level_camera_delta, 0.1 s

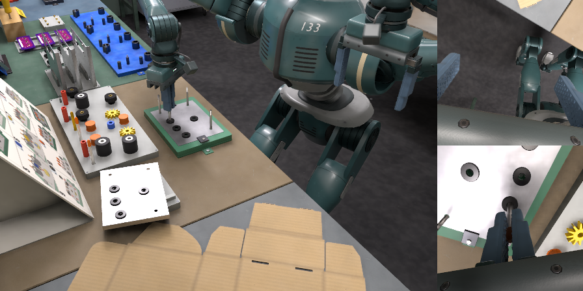R -128 584 964, 0 100 0, -43 0 -90, 6. L 269 374 669, 0 100 0, -70 0 71, 110. Base. Camera 657, 0 60 80, 100 0 0

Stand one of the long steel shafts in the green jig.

R500511500500500500494 L500500500 B500500500
